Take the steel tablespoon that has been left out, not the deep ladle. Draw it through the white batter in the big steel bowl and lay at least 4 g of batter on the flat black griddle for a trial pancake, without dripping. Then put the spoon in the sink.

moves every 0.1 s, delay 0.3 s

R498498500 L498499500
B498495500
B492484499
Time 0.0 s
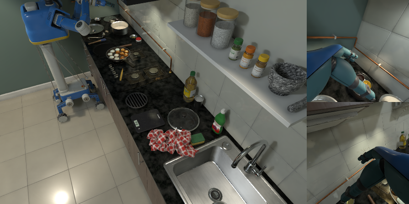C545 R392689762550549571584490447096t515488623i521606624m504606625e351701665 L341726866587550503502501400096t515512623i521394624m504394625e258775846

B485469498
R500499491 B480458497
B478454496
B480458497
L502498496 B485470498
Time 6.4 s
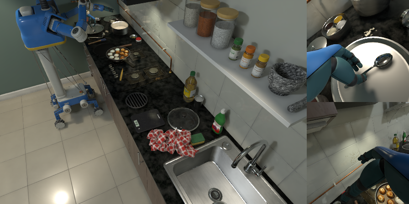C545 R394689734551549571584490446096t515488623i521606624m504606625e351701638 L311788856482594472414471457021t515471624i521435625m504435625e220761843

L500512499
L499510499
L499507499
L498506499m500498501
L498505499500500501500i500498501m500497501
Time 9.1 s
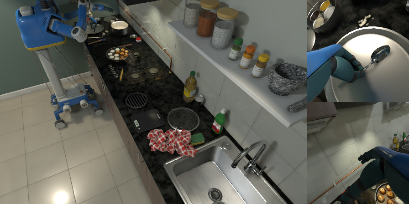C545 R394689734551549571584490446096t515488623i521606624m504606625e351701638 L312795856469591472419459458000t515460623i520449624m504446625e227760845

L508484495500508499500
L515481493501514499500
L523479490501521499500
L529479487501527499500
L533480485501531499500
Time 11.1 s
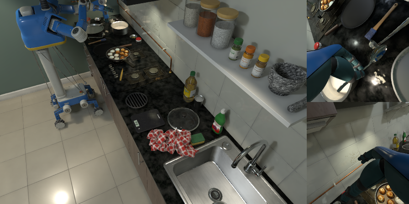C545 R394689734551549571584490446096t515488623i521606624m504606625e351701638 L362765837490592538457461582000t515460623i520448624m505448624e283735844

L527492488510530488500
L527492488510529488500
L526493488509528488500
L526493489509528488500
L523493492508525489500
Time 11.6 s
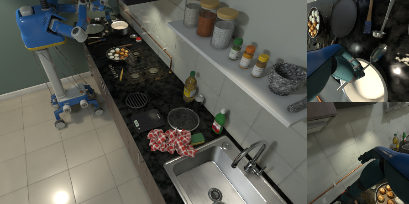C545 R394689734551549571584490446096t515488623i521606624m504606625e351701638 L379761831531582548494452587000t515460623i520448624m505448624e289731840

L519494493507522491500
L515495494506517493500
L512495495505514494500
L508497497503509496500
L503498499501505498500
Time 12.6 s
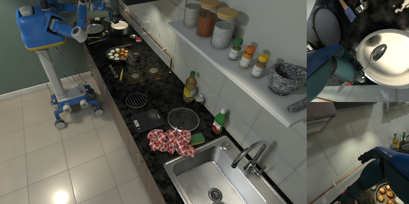C545 R394689734551549571584490446096t515488623i521606624m504606625e351701638 L398757823573561530528433569000t515460623i520448624m505448624e294728836

L498499501
hold
hold
L498498501
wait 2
L500505504500500499500
L502512508500500498500
L505521514500500496500
L508526517500501495500
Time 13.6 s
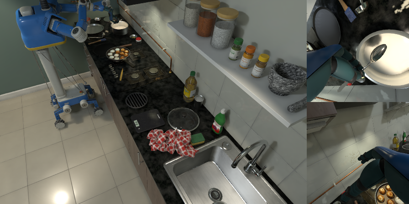C545 R394689734551549571584490446096t515488623i521606624m504606625e351701638 L397757824573561530528433569000t515460623i520448624m505448624e294729836

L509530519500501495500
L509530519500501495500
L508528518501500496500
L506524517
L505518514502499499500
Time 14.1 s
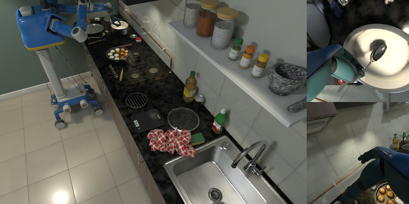C545 R394689734551549571584490446096t515488623i521606624m504606625e351701638 L402769831577556529524432569000t515460623i520448624m505448624e292733836

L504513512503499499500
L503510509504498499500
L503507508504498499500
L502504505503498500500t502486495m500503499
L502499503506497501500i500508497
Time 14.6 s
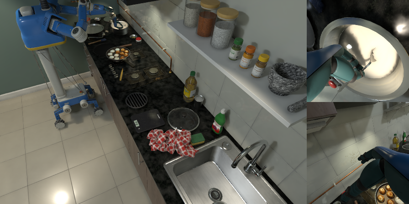C545 R394689734551549571584490446096t515488623i521606624m504606625e351701638 L405780839579553532521429567000t515460623i520448624m505448624e294736833

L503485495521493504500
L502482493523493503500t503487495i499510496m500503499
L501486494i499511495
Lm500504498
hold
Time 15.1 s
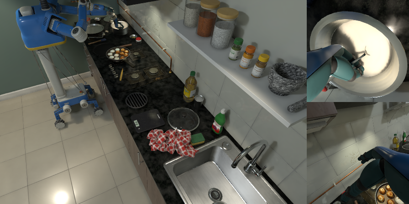C545 R394689735551549571584490446096t515488623i521606624m504606625e351701638 L407779840575547547519417553000t514456622i521449625m504449624e296734830

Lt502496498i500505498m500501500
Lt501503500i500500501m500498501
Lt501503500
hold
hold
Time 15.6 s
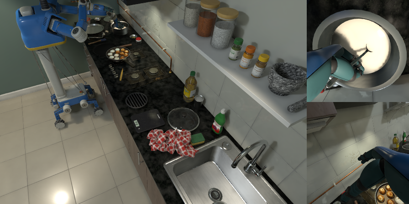C545 R394689734551549571584490446096t515488623i521606624m504606625e351701638 L407778840573545551518414549000t514457623i522449625m504449624e298733829

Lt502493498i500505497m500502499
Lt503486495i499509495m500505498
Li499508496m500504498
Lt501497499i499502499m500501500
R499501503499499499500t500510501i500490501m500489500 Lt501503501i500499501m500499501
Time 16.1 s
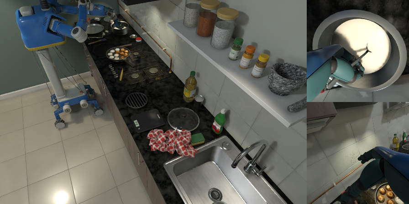C545 R394689734551549571584490446096t515488623i521606624m504606625e351701638 L407778840573545551518414549000t514459623i522450625m504448624e298733829

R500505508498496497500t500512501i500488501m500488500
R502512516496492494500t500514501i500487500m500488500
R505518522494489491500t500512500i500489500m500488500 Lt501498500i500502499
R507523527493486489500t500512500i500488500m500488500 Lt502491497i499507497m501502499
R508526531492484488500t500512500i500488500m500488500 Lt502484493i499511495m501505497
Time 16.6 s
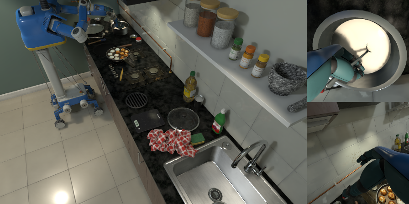C545 R394691736550549572585487450082t515498624i521595625m504596625e351702638 L407778840573545551518414549000t514459623i522448625m504449625e298733829

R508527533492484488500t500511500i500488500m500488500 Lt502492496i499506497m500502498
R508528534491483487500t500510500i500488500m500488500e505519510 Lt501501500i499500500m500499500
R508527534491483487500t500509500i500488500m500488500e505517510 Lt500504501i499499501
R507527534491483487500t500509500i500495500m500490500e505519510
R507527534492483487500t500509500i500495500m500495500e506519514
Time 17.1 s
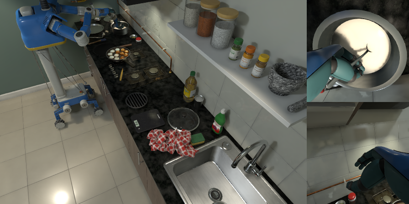C545 R398704751541550577590465475045t515516625i521576625m504577625e353711640 L407778840573545551518414549000t514456622i522450625m504449624e298733829

R508528533492483487500t500504500m500497500e506517514 Lt501498500i500502499
R508528533492483487500i500498500e507514516 Lt502490497i499507497m500503499
R508527534491483487500t500506498i500495499m500496499e509511521 Lt503484494i499510495m500505498
R508526534491483487500t500502500i500499500m500499500 Lt502491497i499506497m500503499
R508526534491483487500 Lt501501500i499500500m500499500
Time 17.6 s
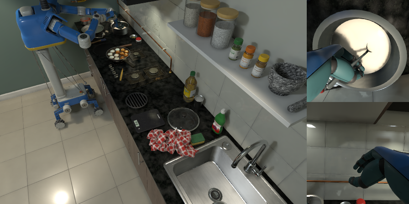C545 R402719768529554579582443509023t515527625i521566626m504566626e355719645 L407778840573545551518414549000t514459623i522449625m504448624e298733829

R508526534492483487500 Lt501503501i499498501
R508526534492484487500i500501500 Li500499500m500499500
R508526534492484487500
R507526534491483487500 Lt501498499i500502499m500501500
R507525534491483488500 Lt501491496i499507497m500503499
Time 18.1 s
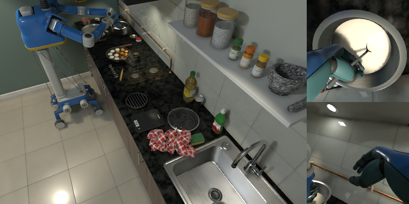C545 R406732784520560578562431537020t515529625i521564625m504564625e360724657 L407778840573545551518414549000t514458623i522448625m504448624e298733829

R506523533491484488500 Lt502485494i499511496m500505498
R503522533492485488500 Lt501492497i499506498m500502499
R501520532493486489500 Lt501501500i499500500m500499500
R498517531493488490500 Lt500503501i499499500
R496514529494489491500
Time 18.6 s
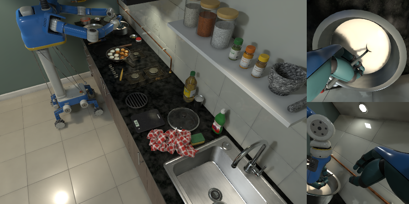C545 R410748802511568572529428563020t515529625i521565625m504564625e365722675 L408778840573545551518414549000t514456622i523450625m504450624e298733829

R493511527495491492500
R491509524495492493500 Lt501500500
R491506521496493495500 Lt501501501i500501501m500501501
R493504516497495496500
R495502511498497497500
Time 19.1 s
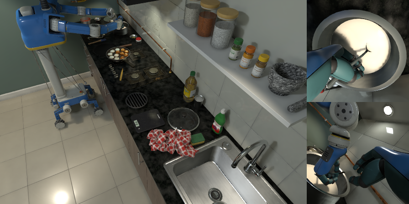C545 R409757817509574567504433574020t515529625i521565625m504564625e366721696 L407778840573545551518415549000t514459623i522448625m504448624e298733829

Lt501498501i499502499
hold
Lt501497500
Lt501497499i500504499m500502500
hold
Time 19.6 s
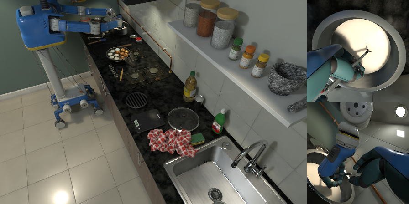C545 R407759823509576564495436577020t515529625i521565625m504564625e364720706 L407778840573545551518415549000t514460624i521449626m504449625e298733829

Lm500502499
Li499503499m500501499
R498497499
hold
hold
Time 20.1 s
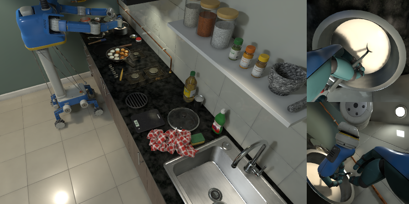C545 R407759823509576564495436576020t515529625i521565625m504564625e364720705 L407778840573545551518415549000t514459624i522450626m504450625e298733829

Li500503499
hold
hold
hold
hold
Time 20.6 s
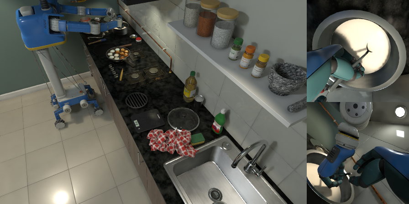C545 R407759823509576564495436576020t515529625i521565625m504564625e364720705 L407778840573545551518415549000t514459624i521450626m504450625e298733829

hold
hold
hold
hold
hold
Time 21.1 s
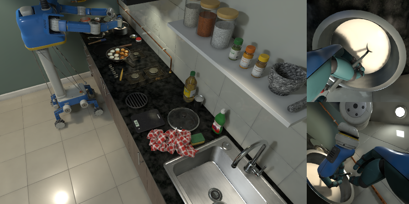C545 R407759823509576564495436576020t515529625i521565625m504564625e364720705 L407778840573545551518415549000t514459624i521450626m504450625e298733829

hold
hold
hold
hold
hold
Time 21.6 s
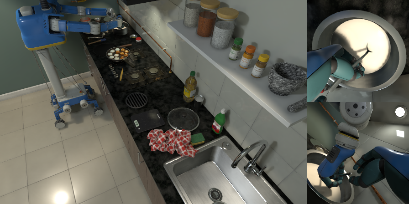C545 R407759823509576564495436576020t515529625i521565625m504564625e364720705 L407778840573545551518415549000t514459624i521450626m504450625e298733829

hold
hold
hold
hold
hold
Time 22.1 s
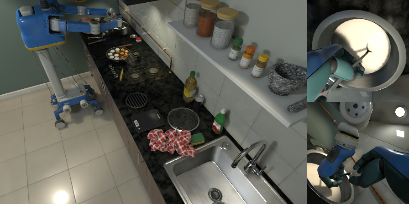C545 R407759823509576564495436576020t515529625i521565625m504564625e364720705 L407778840573545551518415549000t514459624i521450626m504450625e298733829

hold
hold
hold
hold
hold
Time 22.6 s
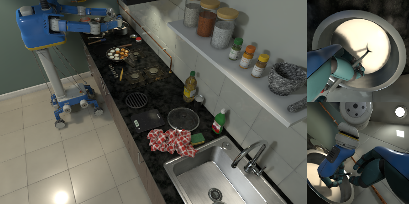C545 R407759823509576564495436576020t515529625i521565625m504564625e364720705 L407778840573545551518415549000t514459624i521450626m504450625e298733829

hold
hold
hold
hold
hold
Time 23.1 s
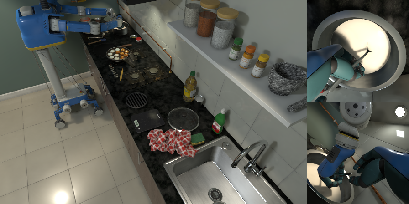C545 R407759823509576564495436576020t515529625i521565625m504564625e364720705 L407778840573545551518415549000t514459624i521450626m504450625e298733829

Li500502499
hold
hold
hold
Lt501497499i499503499
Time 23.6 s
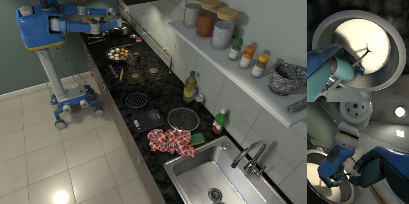C545 R407759823509576564495436576020t515529625i521565625m504564625e364720705 L407778840573545551518415549000t514459624i522450626m504450625e298733829

hold
hold
hold
R498501502500499500500
R497504505
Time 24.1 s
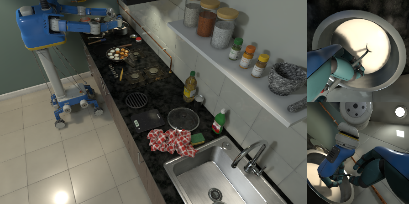C545 R407759823509576564495436576020t515529625i521565625m504564625e364720705 L407778840573545551518415549000t514459624i521449626m504450625e298733829

R496508508499500500500
R497509509 Li500503499
R498508509499500500500
R497506507
hold
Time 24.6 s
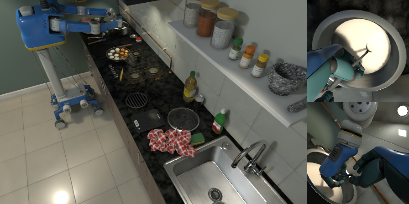C545 R406761825508577564495436577020t515529625i521565625m504564625e363721708 L407778840573545551518415549000t514459624i521449626m504450625e298733829

R498500500
hold
hold
hold
Rt500506500i500495500m500495500 Li499503499
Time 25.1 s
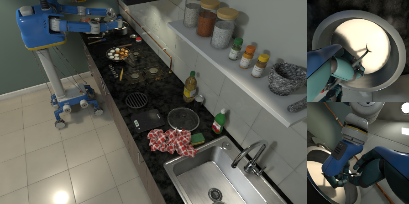C545 R406764828508577563495437577020t515529625i521565625m504564625e361723712 L407778840573545551518415549000t514459624i522449626m504450625e298733829

hold
Rt500506500i500495500m500494500
Rt500506500i500495500m500494500
Rt500505500i500495500m500494500 Li500503499
Rt500505500i500494500m500494500
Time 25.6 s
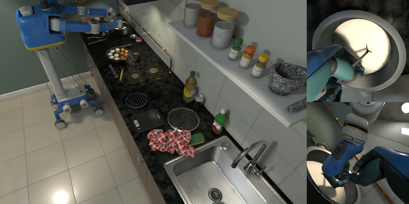C545 R406764828508577563495437577011t515534625i521561625m504560626e361723713 L407778840573545551518415549000t514459624i521449626m504450625e298733829

Rt500506500i500494500m500495500
Rt500504499i500498499m500498499
Rt501508497i500496498m500498498
Rt501511496i499494497m500497498
Rt501512495i499492497m500497498
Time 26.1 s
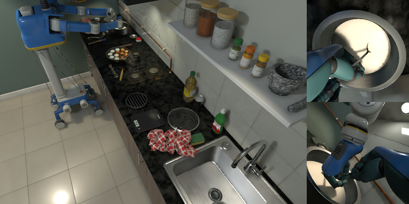C545 R406764828508577563495437577000t515540625i521554626m504553626e361723712 L407778840573545551518415549000t514459624i521449626m504450625e298733829

Rt501511496m500497499
hold
Rt501510497
hold
Lt501498499
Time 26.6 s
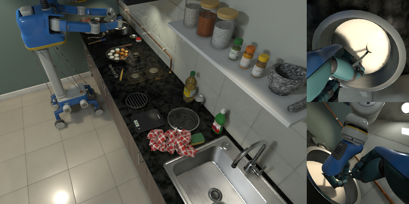C545 R406764828508577563495437577000t515543624i521554625m504552625e361723712 L407778840573545551518415549000t514459624i521449626m504450625e298733829

R500499499500501501500 L499499499499501499500t500501500i500499500m500497500
R501499499500502502500 L498499499498502499500t500506500i501489501m500492500
R502500498500504503500 L498499499496504498500t501509500i500492499m500488500
R503500498500505505500 L498500499494507497500i499491500
R504501497500507506500 L497501499491509497500
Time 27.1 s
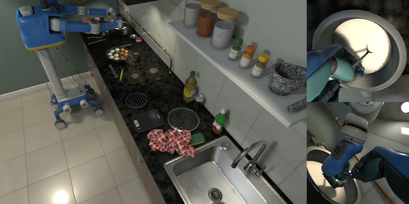C545 R406764828508577563495437577000t515543624i521554625m504551625e361723713 L407778840574545551518415549000t514459624i521449626m504450625e298733830

R505500497499508507500 L496501498489510497500i500497500
R506501497499509508500 L496501498488510496500
R507501496500510508500 L496501499487510496500
R506502497500510508500 L496500500487510497500
R505502497500509507500 L497499499487509497500
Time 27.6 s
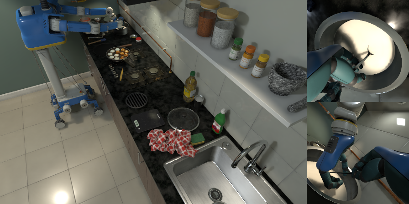C545 R409765827507578562511438578000t515543624i521554625m504551625e362723712 L407779839582547533521421558015t515468624i521438626m504438625e294735833

R504501497500507506500 L497499499488508498500
R504501497500506506500 L497499500490506498500
R502500497499505504500t503510497i499491497 L498498500493504499500
R501499498500503502500 L498499499496503500500
R500498498500501501500 L498498499498502500500
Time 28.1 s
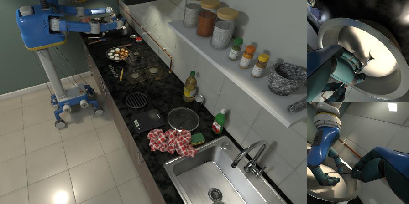C545 R412767826506579561529440575000t515543624i521554625m504551625e362722710 L406780838587547511527433569015t515468624i521438625m504438625e292737833

hold
hold
L499498499
hold
R498498499 L499497498
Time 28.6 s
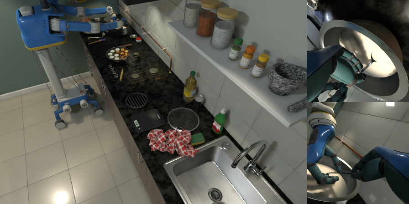C545 R413768826505580560535442574000t515542625i521554626m504551625e362721711 L406780838588547503530438573015t515468624i521438625m504438625e293737833

L498495498
hold
L497496499
hold
hold
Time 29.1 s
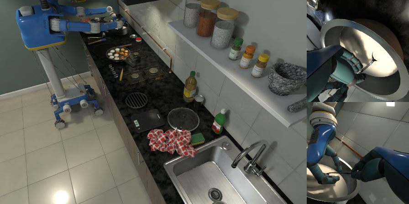C545 R413767826505580560535442574000t515542625i521554626m504551625e362721710 L406779837588547504530438573015t515468624i521438625m504438625e293737833

hold
hold
hold
L499498498
hold
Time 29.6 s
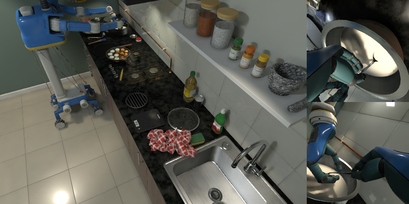C545 R413767826505580560535442574000t515542625i521554626m504551625e362721710 L406779838588547504530438573015t515468624i521438625m504438625e293737833

L499498498
hold
Rt502510496m500499500
L499498499
Lt500497500i500505500m500504500
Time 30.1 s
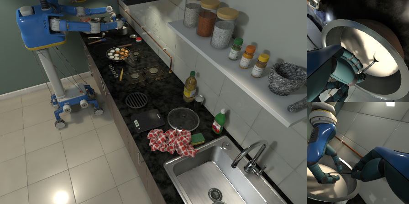C545 R413767826505580560535442574000t515542625i521554626m504551625e362721710 L406779837588547504530438573015t515468624i521438625m504438625e293737833

hold
Lt500497500i500505500m500505500
Lt500497500i500505500m500505500
Li500505500m500505500
Lt500497501i500506500m500505500
